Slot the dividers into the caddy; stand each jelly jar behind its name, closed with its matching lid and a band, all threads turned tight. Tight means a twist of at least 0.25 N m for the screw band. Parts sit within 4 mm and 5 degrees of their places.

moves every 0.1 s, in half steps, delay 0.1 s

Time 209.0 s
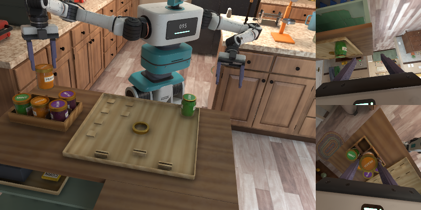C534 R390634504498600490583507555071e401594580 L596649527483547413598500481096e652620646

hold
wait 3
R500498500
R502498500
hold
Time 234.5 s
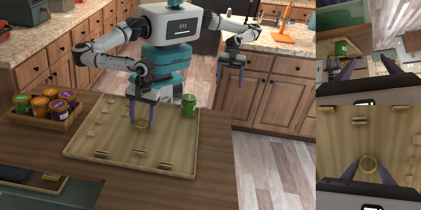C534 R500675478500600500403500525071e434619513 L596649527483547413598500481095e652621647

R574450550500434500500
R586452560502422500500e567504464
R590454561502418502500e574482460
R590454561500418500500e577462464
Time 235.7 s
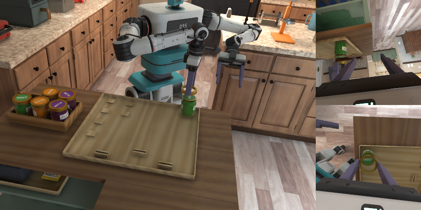C534 R550653512500600499475499403071e478603498 L596649527483547413598500481095e652621647

R500522500
R500508500
R500500500500500500500
hold
R500502498
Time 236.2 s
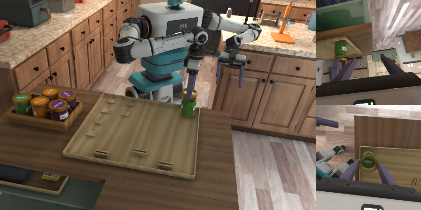C534 R550656512500600500476500403071e477605498 L596649527483547413598500481095e652621647

R502514498
R504524499
R504524499
R502518500500502500500
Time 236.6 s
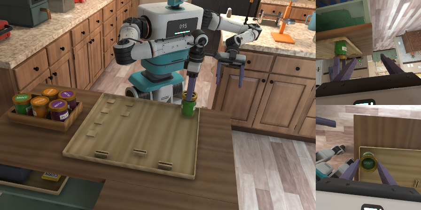C534 R550660512500600500476500403071e478607498 L596649527483547413598500481095e652621647

R500510500500518500500
R500504500500540500500
R500502500500570500500e500496498
R500502500500594500500
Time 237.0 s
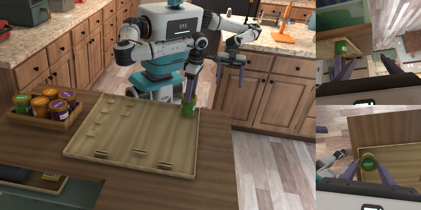C534 R550661511500600500447500415071e478607498 L596649527483547413598500481095e652621647

R500502502500604500500
R502502500500606500500e496494501
R502502500500608500500
R500502500500610500500
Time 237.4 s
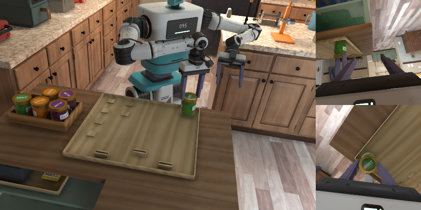C534 R550661512500600500402500481071e478606498 L596649527483547413598500481095e652620647

R500502500500608500500
R500502500500608500500
R502502500500608500500e498496500
R500502500500608500500
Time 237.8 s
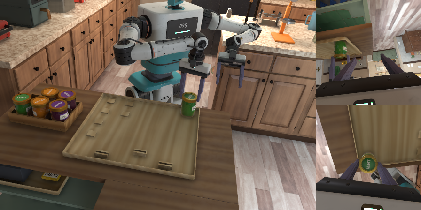C534 R550662512500600500420500560071e477606498 L596649527483547413598500481095e652621647

R502502498500608500500
R500502498500608500500e498496500
R500502498500608500500
R500502500500608500500
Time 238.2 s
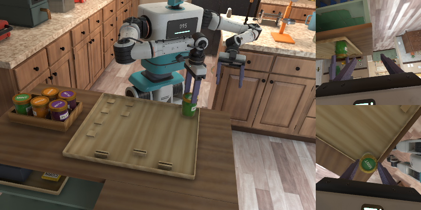C534 R550662512500600500491500600071e477606498 L596649527483547413598500481095e652621647

R500502500500610500500
R500502500500608500500e498492500
R500502500500608500500
R500502500500608500500
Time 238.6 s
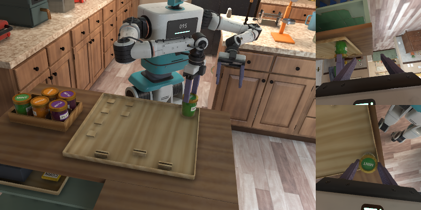C534 R550662512500600500568500573071e477605498 L596649527483547413598500481095e652621647

R500502498500608500500
R498502500500608500500
R498502500500608500500e498494500
R500502500500608500500
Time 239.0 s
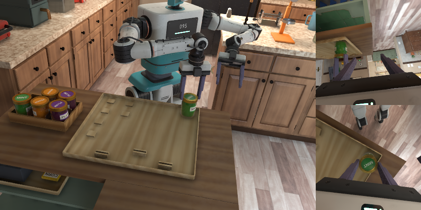C534 R550662512500600500600500499071e477604498 L596649527483547413598500481095e652621647

R500502500500604500500
R500502500500596500500
R500502500500572500500e498492500
R500502500500544500500
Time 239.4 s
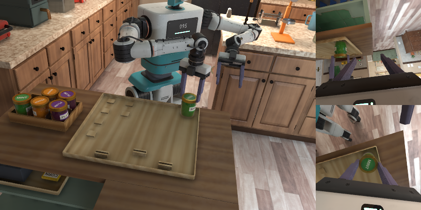C534 R550662512500600500576500435071e477603498 L596649527483547413598500481095e652621647

R498502500500522500500
hold
hold
R500502500
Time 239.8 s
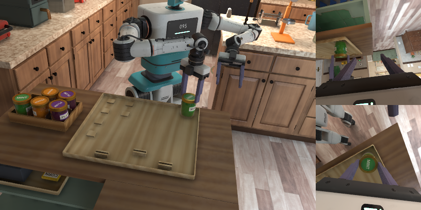C534 R550662512500600500569500427071e477603498 L596649527483547413598500481095e652621647

R500498500
R498484500500498500500
R498468500500492500500
R498464498500474500500
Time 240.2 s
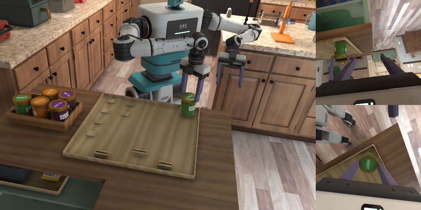C534 R550659512500600500571500429071e477602498 L596649527483547413598500481095e652621647

R496470499500454500500
R491472497500436500500
R489474498500424500500
R489474498500420500500
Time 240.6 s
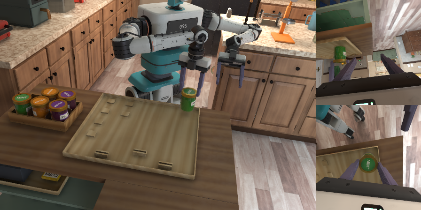C534 R548653511500600500595500469071e476601498 L596649527483547413598500481095e652621647

R489476498500418500500e488492500
R489474496500418500500e492488501
R487474496498420500500e492490501 L496500501
R487476498498420500500e484478503 L481500497500504500500
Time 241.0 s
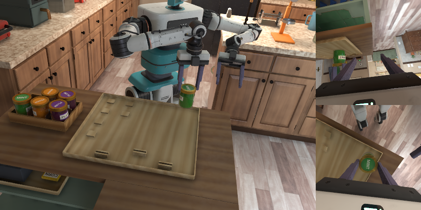C534 R546648510500600500595500531071e474599498 L596649527483547413598500481095e652621646

R489476498500418500500e484478503 L460500495500510500500
R489474498500418500500e490490502 L429502490500518500500
R489474496500418500500e489480504 L402502487500524500500
R487476496500418500500e489474506 L388502486500526500500
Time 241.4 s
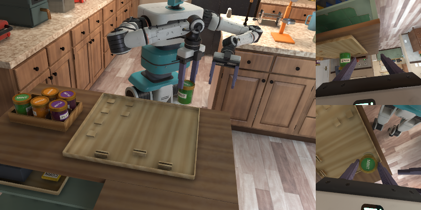C534 R543643510500600500558500582071e471595499 L581650525472547416595500469095e651622637

R487476498500420500500e491484504 L386502486500526500500
R487476498498420500500e487482504 L388502486500526500500
R489474496498420500500e491484504 L391502483500526500500
R489476498500422500500e491482506 L406502474500520500500
